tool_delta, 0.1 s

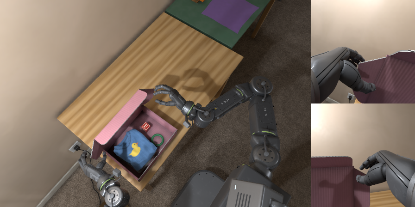R -25 838 383, -91 39 12, -18 -65 74, 24, tips 14 32 104, 17 61 106, 3 75 106, -10 84 104, -23 81 89. L -276 873 165, -11 48 87, 97 22 1, 60, tips 13 -3 104, 18 -75 105, 3 -76 105, -10 -76 102, -23 -78 91. Base. Camera 1116, -4 92 40, 100 4 0

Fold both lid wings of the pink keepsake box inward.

R474510503511500519512t499481500i501504499m500490499r500482499l500487502 L500500500500500500501t500500500i500499500m500500500r500500500l500501500 B500500500
